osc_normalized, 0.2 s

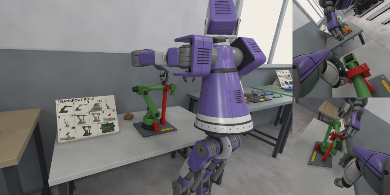R 453 -234 391, -2 -3 -100, 42 91 -3, 41, tips 15 19 124, 24 75 125, 6 75 126, -10 40 66. L 506 -4 391, 0 0 -100, -13 99 0, 20, tips 17 -29 124, 24 -64 125, 6 -63 125, -10 -42 56. Base. Camera -552 679 614, 86 -43 -29, -43 -90 4

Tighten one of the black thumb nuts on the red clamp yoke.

[0.000, 0.000, 0.000, 0.000, 0.000, 0.000, 0.14, 0.000, 0.000, 0.000, 0.000, 0.000, 0.000, 0.000, 0.000, 0.000, 0.000, 0.000, 0.000, -0.001, 0.000, -0.003, -0.001, 0.000, 0.029, 0.90, 0.004, 0.045, 0.018, 0.006, -0.032, 0.009, -0.001, -0.014, 0.009, 0.000, -0.006, -0.003, 0.000, 0.000, 0.000]
